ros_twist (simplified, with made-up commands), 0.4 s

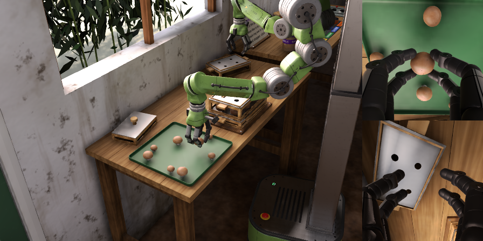R 429 -396 131, 0 0 -100, -96 26 0, 54, tips 18 -35 147, 18 35 147, -18 35 147, -18 -35 147. L 396 372 57, 0 0 -100, 26 96 0, 20, tips 18 18 146, 18 -17 146, -18 -17 146, -18 16 146. Base. Camera -37 1559 960, 33 -78 -54, -93 -36 -5

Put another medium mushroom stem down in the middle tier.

right_twist: {linear: {x: 0.000, y: 0.000, z: 0.000}, angular: {x: 0.00, y: 0.00, z: 0.00}}
right_gripper: {position: 0.054}
right_thumb: {thumb_x: 0.000, thumb_y: 0.000, thumb_z: 0.000}
right_index: {index_x: 0.000, index_y: 0.000, index_z: 0.000}
right_middle: {middle_x: 0.000, middle_y: 0.000, middle_z: 0.000}
right_ring: {ring_x: 0.000, ring_y: 0.000, ring_z: 0.000}
left_twist: {linear: {x: 0.097, y: -0.199, z: 0.092}, angular: {x: 0.00, y: 0.00, z: 0.00}}
left_gripper: {position: 0.004}
left_thumb: {thumb_x: 0.000, thumb_y: 0.000, thumb_z: 0.000}
left_index: {index_x: 0.000, index_y: -0.003, index_z: 0.001}
left_middle: {middle_x: 0.000, middle_y: 0.000, middle_z: 0.000}
left_ring: {ring_x: 0.000, ring_y: 0.002, ring_z: 0.002}
cmd_vel: {linear: {x: 0.000, y: 0.000}, angular: {z: 0.000}}
